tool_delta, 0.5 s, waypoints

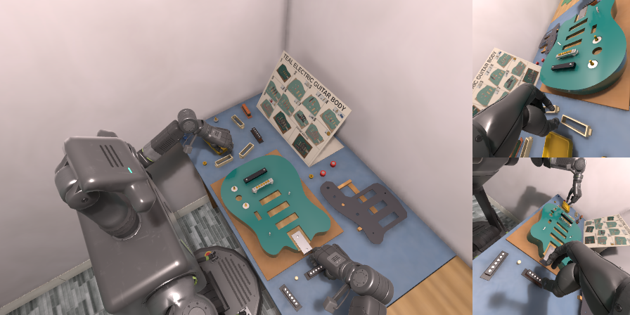R 179 932 191, 0 100 0, -53 0 85, 26, tips 15 26 124, 23 67 125, 6 67 126, -10 40 66, -21 39 59. L -133 972 666, 6 99 14, -98 3 21, 6, tips 15 -32 125, 15 -62 125, 6 -44 74, -10 -40 66, -22 -39 59. Base. Camera 1890, -7 84 54, 100 9 0

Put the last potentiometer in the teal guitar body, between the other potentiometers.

R500500500500500500499t500500500i500500500m500500500r500500500l500500499 L329583542486475457500t500500500i500500500m500500500l500500500 B500500500
